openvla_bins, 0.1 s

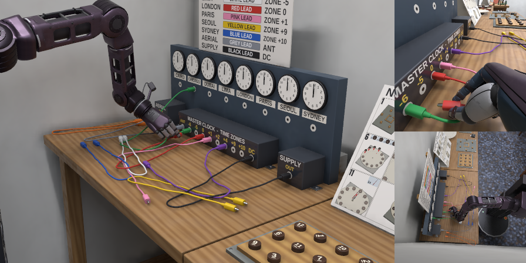R -66 9 1478, 56 62 55, 52 26 -82, 2, tips 10 27 105, 14 46 106, 6 37 57, -8 34 52, -17 33 47. Base. Camera 492, 0 -95 -31

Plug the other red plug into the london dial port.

129 112 123 128 128 128 0 128 130 127 128 127 127 128 128 128 128 128 128 128 128 128 128 128 128
